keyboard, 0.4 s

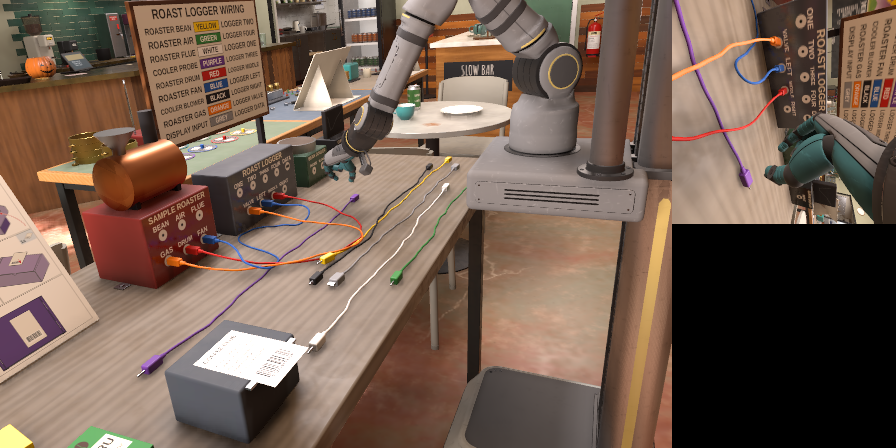R -14 368 1202, 16 81 56, -93 -6 35, 14, tips 13 20 105, 13 58 106, 5 36 62. Base. Camera 448, -3 37 93, 100 8 0

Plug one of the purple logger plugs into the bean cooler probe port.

> d14 w6 k1 e10 l2 x1
